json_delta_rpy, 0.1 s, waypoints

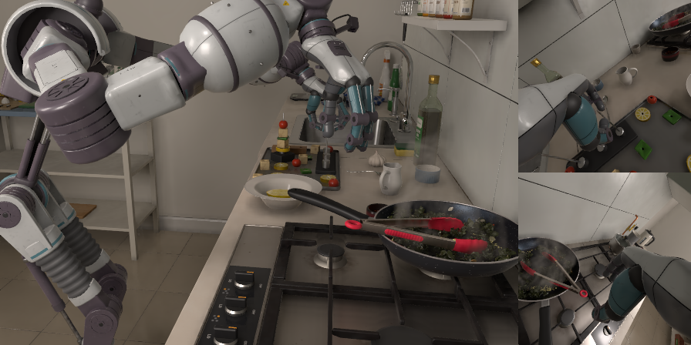R 627 -655 269, -3 -1 -100, 25 -97 1, 76, tips 21 10 153, 30 106 155, 5 106 155. L 781 -59 125, 5 -9 -99, -87 48 -9, 9, tips 24 -37 133, 26 -79 135, 9 -54 92. Base. Camera 355 -1470 480, 14 94 -32, 99 -15 0

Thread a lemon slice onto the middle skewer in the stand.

{"right": {"position": {"x": 0.4, "y": 0.1, "z": -0.2}, "rotation": {"roll": -0.1, "pitch": 0.2, "yaw": 0.1}, "thumb": {"thumb_x": 0.1, "thumb_y": 0.1, "thumb_z": 0.0}, "index": {"index_x": 0.4, "index_y": 0.6, "index_z": 0.0}, "middle": {"middle_x": 0.1, "middle_y": -0.8, "middle_z": 0.2}}, "left": {"position": {"x": 0.0, "y": 0.0, "z": 0.1}, "rotation": {"roll": -0.5, "pitch": -0.2, "yaw": -0.4}, "grip": 0.08, "thumb": {"thumb_x": 0.1, "thumb_y": 0.4, "thumb_z": 0.3}, "index": {"index_x": 0.0, "index_y": -0.1, "index_z": 0.0}, "middle": {"middle_x": 0.0, "middle_y": -0.5, "middle_z": 0.6}}, "base": {"forward": 0.4, "left": -0.1, "turn_left": 0.0}}
